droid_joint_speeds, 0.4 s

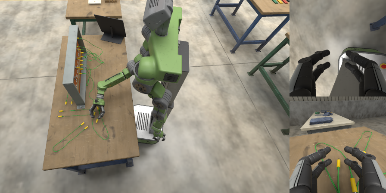R joints -34 4 28 44 92 -62 14, 430 270 908, 1 93 -35, 100 -1 -1, 34, tips 18 -25 146, 18 25 147, -18 25 146, -18 -25 147. L joints -17 -48 31 19 0 -22 -153, -146 275 571, -27 11 -96, 96 1 -27, 40, tips 18 28 147, 18 -28 147, -18 -28 147, -18 28 147. Torso joints 815. Base. Camera 79 709 2112, -1 -50 -87, -99 -12 8

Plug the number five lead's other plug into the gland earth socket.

[-0.17, -0.34, 0.40, 0.19, -0.76, 0.35, 0.68, 0.73, 0.000, 0.000, 0.000, 0.000, 0.000, 0.000, 0.000, 0.000, 0.000, 0.000, 0.000, 0.000, 0.00, 0.00, 0.00, 0.00, 0.00, 0.00, 0.00, 0.68, 0.000, 0.000, 0.000, 0.000, 0.000, 0.000, 0.000, 0.000, 0.000, 0.000, 0.000, 0.000, 0.000, 0.000, 0.000, 0.000]
